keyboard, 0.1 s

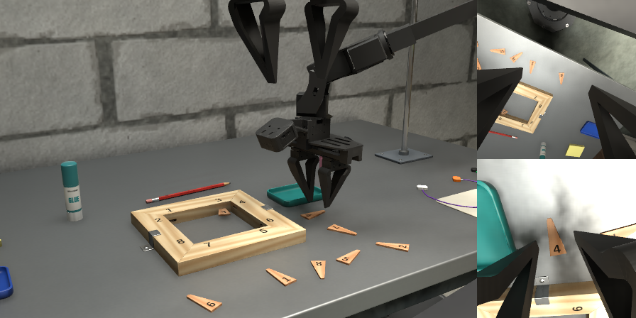R 123 302 790, 0 100 0, 60 0 -80, 36. L 53 58 498, 0 100 -6, -77 -4 -64, 66. Camera 333, -1 28 96, 100 2 0

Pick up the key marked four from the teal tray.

R> f3
